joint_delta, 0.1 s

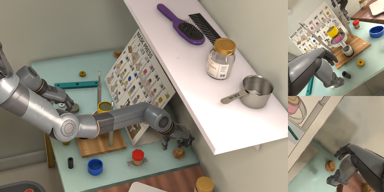R joints 36 14 -24 49 13 -43 24, 712 -212 52, -1 0 -100, 100 1 -1, 70, tips 17 4 123, 27 90 125, 6 90 124, -13 41 66. L joints 0 38 -75 122 -28 -78 83, 309 42 81, 0 0 -100, -100 0 0, 55, tips 17 -11 124, 27 -82 125, 6 -82 125, -13 -40 66. Torso joints 763. Base. Camera 138 -1202 1350, 29 67 -68, 94 -32 8

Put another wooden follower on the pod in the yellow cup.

R511491495459488529511500t500500500i500500500m500500500r500500500 L500500500500501499500499t500500500i500499500m500500500r500500500
